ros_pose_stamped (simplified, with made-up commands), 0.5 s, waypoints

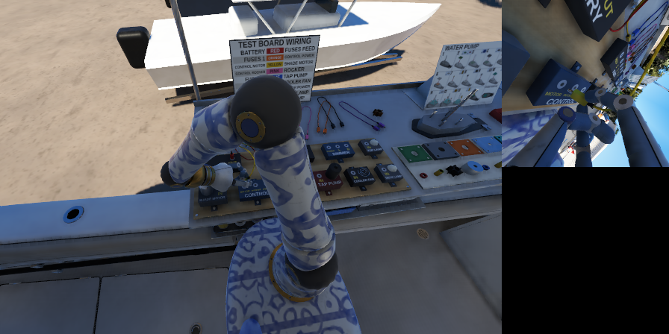R 352 107 89, 21 -75 -62, 17 -60 78, 19, tips 0 28 101, 12 1 143, -12 1 143. Base. Head -8 55. Camera 11 141 649, 57 -8 -82, -14 -99 0
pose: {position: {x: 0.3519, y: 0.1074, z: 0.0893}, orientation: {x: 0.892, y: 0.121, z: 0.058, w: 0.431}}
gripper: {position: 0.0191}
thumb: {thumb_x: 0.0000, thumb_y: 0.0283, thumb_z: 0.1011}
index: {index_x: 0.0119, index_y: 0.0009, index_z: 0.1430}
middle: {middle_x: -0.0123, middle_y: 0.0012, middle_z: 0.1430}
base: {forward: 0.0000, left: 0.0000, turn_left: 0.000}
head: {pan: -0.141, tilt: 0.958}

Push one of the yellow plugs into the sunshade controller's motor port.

pose: {position: {x: 0.3511, y: 0.1121, z: 0.0727}, orientation: {x: 0.892, y: 0.121, z: 0.058, w: 0.431}}
gripper: {position: 0.0047}
thumb: {thumb_x: 0.0000, thumb_y: 0.0284, thumb_z: 0.1005}
index: {index_x: -0.0058, index_y: -0.0002, index_z: 0.1341}
middle: {middle_x: 0.0057, middle_y: -0.0008, middle_z: 0.1339}
base: {forward: 0.0005, left: 0.0000, turn_left: 0.000}
head: {pan: -0.141, tilt: 0.955}
